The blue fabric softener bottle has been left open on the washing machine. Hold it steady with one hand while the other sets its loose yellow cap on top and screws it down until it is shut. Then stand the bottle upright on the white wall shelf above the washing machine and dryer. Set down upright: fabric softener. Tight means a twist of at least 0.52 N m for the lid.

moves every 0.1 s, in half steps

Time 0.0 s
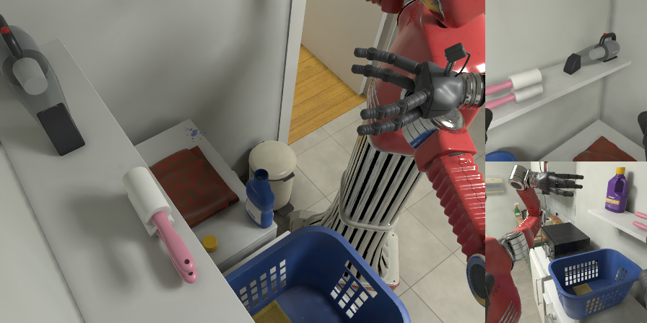C554 R530629505520507402402497480126t518426647i518574647m482574647r482426647e556693584 L546629380401507509509504600126t518574647i518426647m482426647r482574647e612685320

R502498501 L502498501
R501498498
R494502494499502497500
R479512487497504497500
R465524478497508495500e501516498
R451534470496510492500e506522502
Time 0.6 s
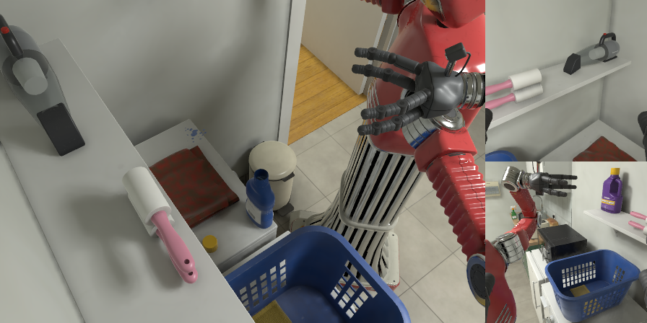C554 R525631502517505402402499483126t518426647i518574647m482574647r482426647e555696584 L546629380401507509509504600126t518574647i518426647m482426647r482574647e612685320

R440548464495514490500e504526499
R430562457493516487500e505534497
R421580450493520487500e506540495
R414600446493524487500e508548494
R414616446495526488500e510548495
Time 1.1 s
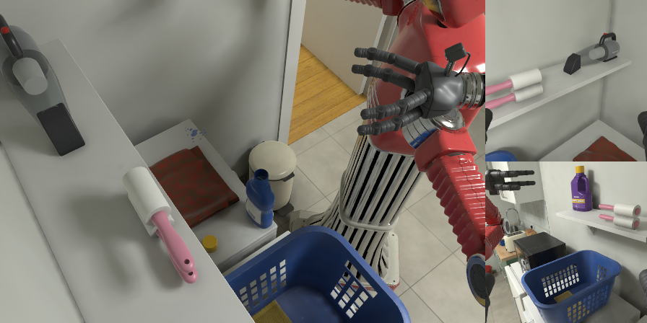C554 R505650491502498400400509498126t518426647i518574647m482574647r482426647e556705583 L546629380401507509509504600126t518574647i518426647m482426647r482574647e612685320

R415636444498528487500e514554494
R424654443499530489500e517558493
R436670444503530490500e521560492
R450684446504530493500e525560493
R466694447508530494500e528560492
